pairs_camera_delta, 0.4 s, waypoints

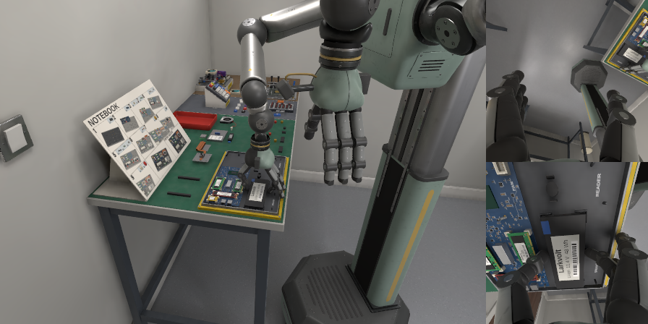R 50 84 1001, -1 88 47, 98 10 -17, 58, tips 0 -39 144, 23 81 144, 0 36 146, -23 80 145. L 143 -20 535, 0 86 52, -17 -51 84, 126, tips 0 76 145, 23 -74 147, 0 -74 147, -23 -74 147. Base. Camera 620, 0 -85 -52

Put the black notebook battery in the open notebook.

R: position x=+0 y=-10 z=-6 rotation rx=+0.0 ry=-0.1 rz=+0.1 grip=+4 thumb thumb_x=+0 thumb_y=-2 thumb_z=+0 index index_x=+0 index_y=-1 index_z=+0 middle middle_x=+0 middle_y=+2 middle_z=+0 ring ring_x=+0 ring_y=-1 ring_z=+1 | L: position x=+0 y=+0 z=+0 rotation rx=-0.1 ry=+0.0 rz=+0.0 | base forward=+0 left=+0 turn_left=+0.0
